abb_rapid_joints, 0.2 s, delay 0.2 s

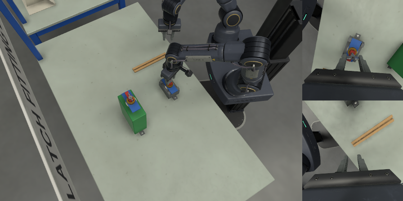R joints 4 26 37 99 -34 74 -40, 421 -105 137, 0 0 -100, 100 -9 0, 29. L joints -23 24 -7 99 -18 64 158, 442 136 112, 0 0 -100, 74 68 0, 37. Torso joints 492. Base. Camera 611 711 1158, -5 -41 -91, -99 11 1
T_ROB_R: MoveAbsJ [4.5,25.7,37.1,99.3,-33.6,74.1,-40.2], vmax, fine, tool0;
T_ROB_R: g_MoveTo 29.3;
T_ROB_L: MoveAbsJ [-23.1,23.8,-7.3,99.1,-18.1,63.9,157.9], vmax, fine, tool0;
T_ROB_L: g_MoveTo 36.8;
Set_torso [492.0];
Set_base [0.0,0.0,0.0];

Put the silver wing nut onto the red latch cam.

T_ROB_R: MoveAbsJ [4.4,25.8,37.1,99.3,-33.6,74.1,-40.1], vmax, fine, tool0;
T_ROB_L: MoveAbsJ [-23.0,24.2,-7.3,99.2,-18.1,63.5,157.9], vmax, fine, tool0;
T_ROB_L: g_MoveTo 26.7;
